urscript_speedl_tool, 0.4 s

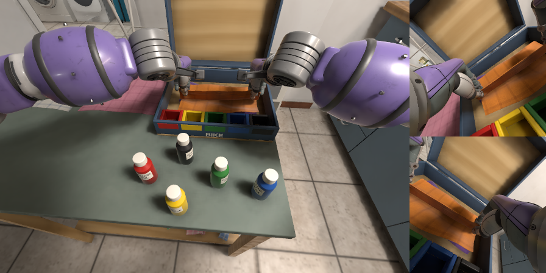R 140 324 420, 1 98 19, 3 -19 98, 0, tips 14 36 125, 20 50 125, 3 50 127, -12 47 122. L -57 325 437, 3 98 19, -13 20 -97, 0, tips 14 -36 126, 20 -49 125, 4 -49 127, -13 -47 122. Base. Head 5 52. Camera 393, 0 79 62, 100 0 0

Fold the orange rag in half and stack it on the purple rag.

speedl(in_tool([-0.002, -0.041, 0.036, 0.06, 0.00, 0.00]), a=5) # right
rq_move(255) # right
set_thumb([0.000, 0.000, 0.000]) # right
set_index([0.000, 0.000, 0.000]) # right
set_middle([0.000, 0.000, 0.000]) # right
set_ring([0.000, 0.000, 0.000]) # right
speedl(in_tool([0.007, 0.042, 0.037, -0.07, 0.00, 0.00]), a=5) # left
rq_move(255) # left
set_thumb([0.000, 0.000, 0.000]) # left
set_index([0.000, 0.000, 0.000]) # left
set_middle([0.000, 0.000, 0.000]) # left
set_ring([0.000, 0.000, 0.000]) # left
set_base([0.000, 0.000, 0.000])
set_head([0.00, 0.00])
